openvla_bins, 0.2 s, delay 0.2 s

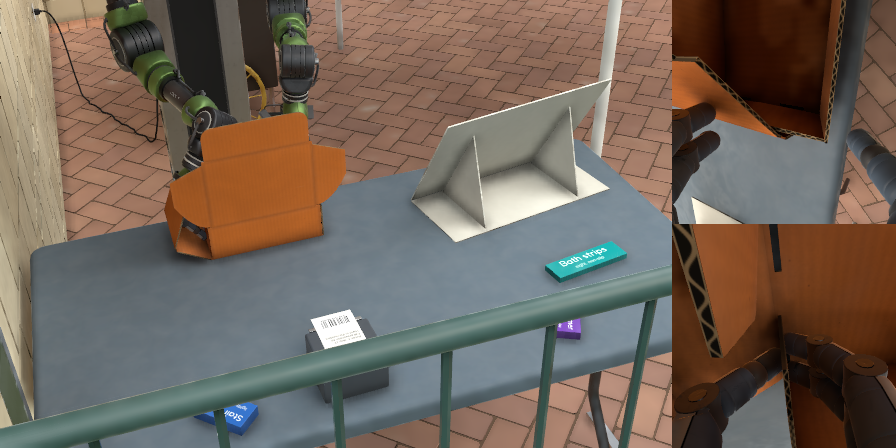R -283 19 1940, 18 92 35, 95 -25 19, 0, tips 0 -7 145, 12 6 147, -12 7 146. L -88 -140 2051, 5 100 2, -19 -1 98, 95, tips 0 56 146, 12 -57 146, -12 -55 147. Base. Camera 1876, -5 -82 -57

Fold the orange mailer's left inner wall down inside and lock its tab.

128 128 128 128 128 128 0 128 127 129 128 127 127 128 128 128 128 128 128 128 128 128 193 128 128 128 128 129 128 128 128 128 128 128 128
